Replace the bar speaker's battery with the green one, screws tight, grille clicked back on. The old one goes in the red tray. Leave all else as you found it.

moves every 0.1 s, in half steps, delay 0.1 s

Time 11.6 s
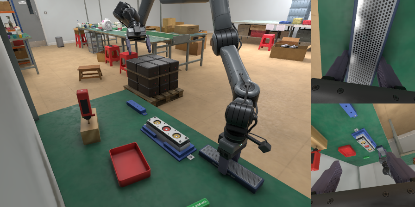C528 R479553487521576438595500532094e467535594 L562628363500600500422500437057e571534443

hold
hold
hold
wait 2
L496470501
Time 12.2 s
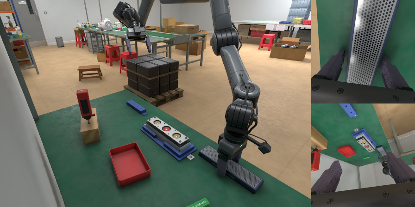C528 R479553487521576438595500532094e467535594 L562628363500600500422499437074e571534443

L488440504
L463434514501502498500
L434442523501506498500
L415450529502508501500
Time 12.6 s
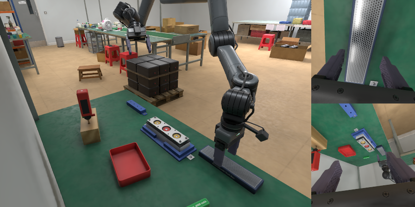C528 R480553487521576438595500532094e467535594 L557616365500600499422500438074e569536448

L410456532502506501500
L412458532500506500500
L410458532500508500500
L410460532502508501500
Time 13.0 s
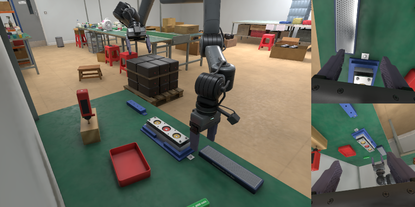C528 R479553487521576438595500532094e467535594 L538606373500600499418500442074e561540456

L412460532502506501500
L412460532500506500500
L412460532500508500500
L411460530500508500500
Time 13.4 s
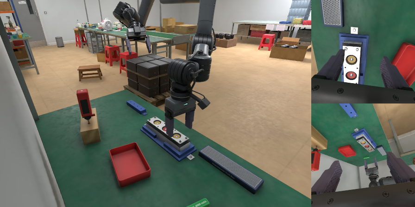C528 R480553487521576438595500532094e467535594 L518597380500600500415500447074e552540460

L411460530502506501500
L413460530502506501500
L412460532500506500500
L412458532500508500500
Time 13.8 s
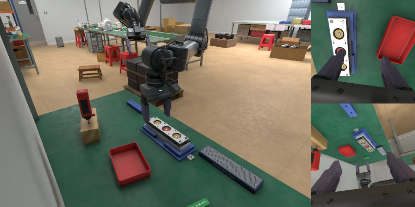C528 R479553487521576438595500532094e467535594 L498588387500600500413500451074e544539462

L415458531500508500500
L413460530500506500500
L412460532502506501500e465488492
L412460532502508501500e461484490
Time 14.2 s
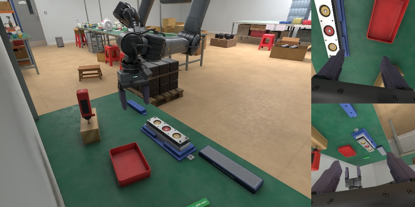C528 R479553487521576438595500532094e467535594 L478579394500600500410500456074e536537461

L412462532500508500500
L408466531499506502500
L408472531500506500500
L408480533500506500500
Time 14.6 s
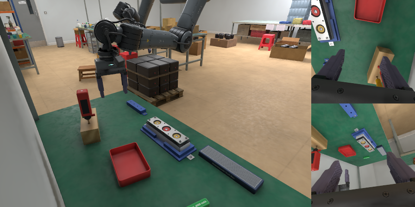C528 R479553487521576438595500532094e467535594 L458571402500600500408500461074e526533459

L405488534500508500500
L405496534499508502500
L408500533499506502500
L420500529502506501500
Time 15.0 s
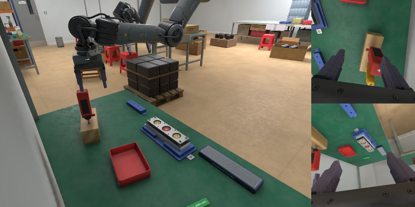C528 R479553487521576438595500532094e467535594 L440569408501600499406500465074e515526454

L437498522
L464500512499502502500
hold
hold
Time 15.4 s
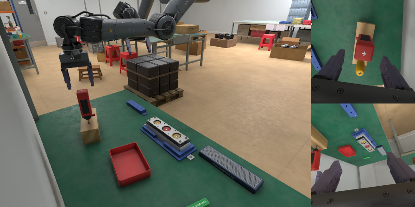C528 R479553487521576438595500532094e467535594 L426569413500600500405500468074e507518452

hold
L498528495501496503500
L499558491501494503500
L501572492
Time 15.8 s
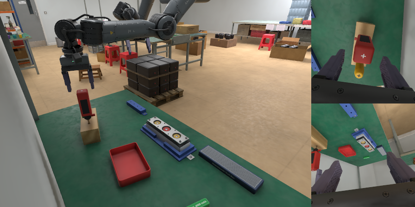C528 R479553487521576438595500532094e467535594 L426571413499600500405499467074e507518451

L499570496
L498564499
L500556500
L501532498
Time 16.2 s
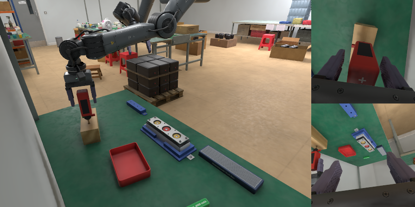C528 R479553487521576438595500532094e467535594 L426588412499600500406499466074e507517448

L500508500
L500500500
L500502500500500500460
L500500500500500500460
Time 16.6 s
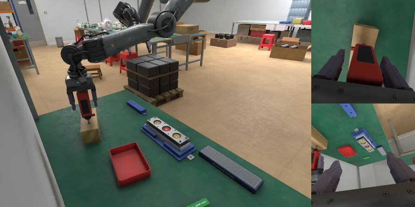C528 R479553487521576438595500532094e467535594 L426591412499600500406499466074e507516447

L500498500500500500460
hold
L500500500500500500460
L500500500500500500460
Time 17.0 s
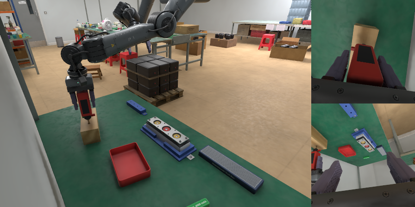C528 R480553487521576438595500532094e467535594 L426591412499600500406499466050e507516447

L500500500500500500460
L500500500500500500490
L500500500500500500490
L500500500500500500490
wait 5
L500468500
L499434502
L498410499
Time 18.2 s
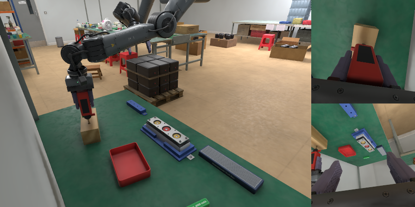C528 R479553487521576438595500532094e467535594 L426590412499600500406499466046e507517448

L504404501
L536430511500504500500
R502504494498500499500 L572468524500510500500
R511520470489506496500e524508523 L595496530501512498500
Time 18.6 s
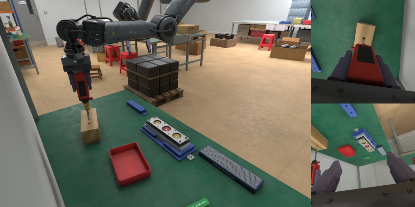C528 R479553487521576438595500532094e467535594 L429570413498600500406498467046e510521453

R515534441477512494500e555516537 L600502529501514498500
R515546423470516494500e588524534 L600504529501514498500
R518554413466520494500e600524519 L600506529501514498500e564540565
R517558411464522494500 L599508531501514498500e564534565
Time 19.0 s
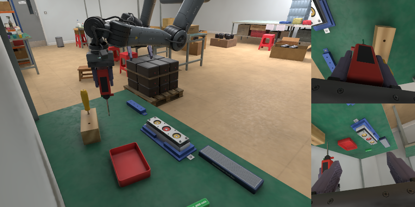C528 R481558478520567429596500527094e478539598 L448570419499600500403499476046e523533467

R514558414463522495500 L599506531501512498500e559526568
R512548426467520497500 L597506531501512498500e564520565
R511538440474516497500 L595506530500514500500e575518557
R506522466484510496500 L586506527500512500500e576514544
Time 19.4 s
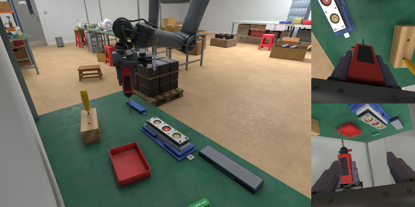C528 R485570459511546412599500512094e495542595 L470571425499600500401499485046e537539481

L568504522501510498500e565508532
L538500513
R498500499
L499498497
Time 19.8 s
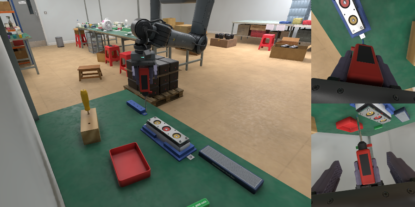C528 R486574453506537407600499506094e498542592 L488573431500600500400500493046e551541489

hold
hold
hold
B500500505
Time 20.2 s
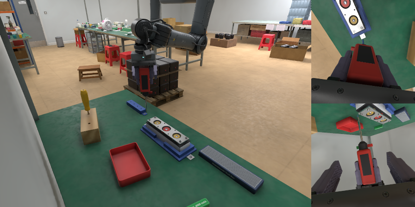C528 R486574453506537407600499506094e498542592 L488573430500600500400500493046e551541489

B500500518
B500500531
B500501534
B500501523
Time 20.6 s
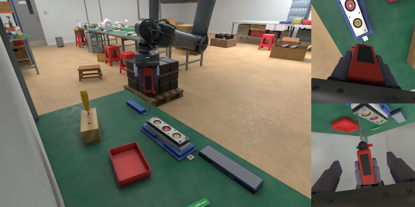C528 R489574451509537408600500510094e495542590 L491573429500600500401500490046e553541489

hold
hold
hold
hold
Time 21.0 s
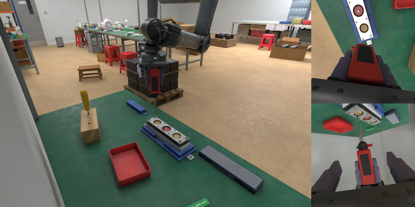C528 R494574448514537408599500515094e493542587 L498573426500600500401500484046e555541490

hold
R500510477
R500520451
R501524432
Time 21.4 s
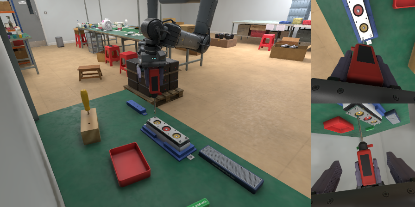C528 R494575447514537408599499515094e493542585 L498573426500600500401500484046e555541490

R503528427
R503528431
R503524439
R502520452
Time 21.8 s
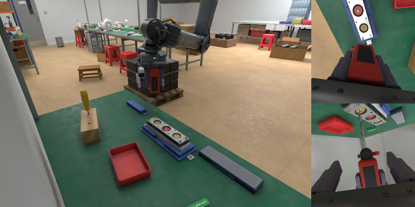C528 R495581431515537408599499515094e493541569 L498573426500600500401500484046e555541490

R503514463
R495508477
R488504492
R484500498
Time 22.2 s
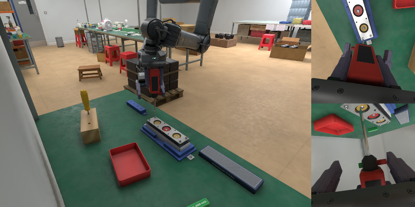C528 R495584423515537408599499515094e492539559 L498573426500600500401500484046e555541490

R484500498
hold
hold
hold
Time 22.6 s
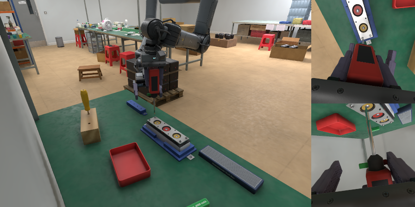C528 R492585422515537408599500516094e490539559 L497573426500600500401500484046e555541490

hold
R509492522
R521482548
R519474573
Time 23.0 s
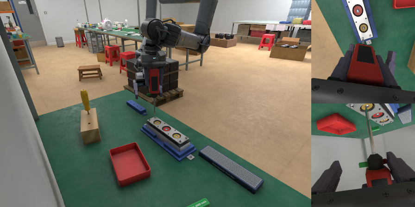C528 R492584422514537408599500515094e491540561 L497573426500600500401500484046e555541490

R504464582502498501500 L499500502
R490458586509494503500 L498514499
R485456584519490507500 L500530500
R483454583523486506500 L502530501
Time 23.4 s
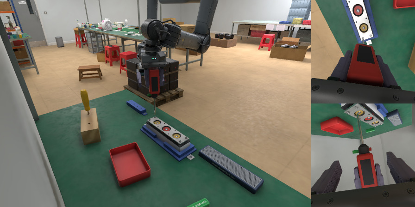C528 R494576442516541410599500517094e492542580 L498574426500600500401500484046e556541490

R479452582525484507500 L500522500500502500500
R475450580527484508500 L500518500
R477450583527484508500
R478452586527484508500
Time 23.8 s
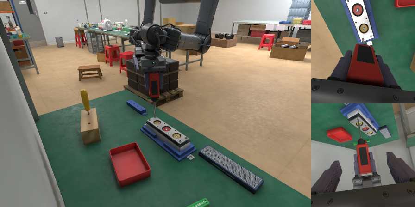C528 R490566460522558421596501528094e482541590 L497577426501600501401501485046e556541489

R477452583525486507500
R476458572523488508500e402468482
R481468559520488505500e390458482
R487484536514492503500e426468486
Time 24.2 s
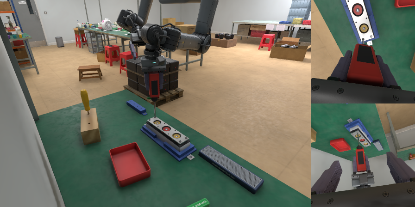C528 R486555477525572435593501537094e466536590 L498577426501600502401501485046e556541489

Re472486490
L504518501
hold
hold
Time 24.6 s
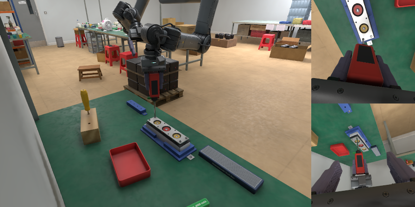C528 R484553482526576440592500540094e457532589 L498577426501600502401501485046e556541489

hold
hold
hold
hold
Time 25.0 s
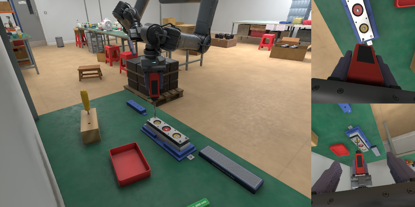C528 R484553482527576441591500540094e457532589 L497577426501600502401501485046e556541489

L503520503
L503520503
hold
hold
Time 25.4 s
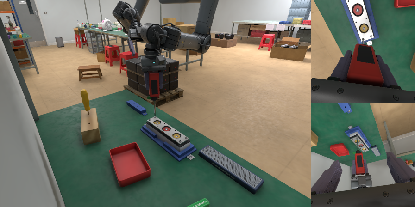C528 R484553482527576441591500540094e457532588 L497577426501600501401501485046e556541489

hold
L503520503
hold
hold
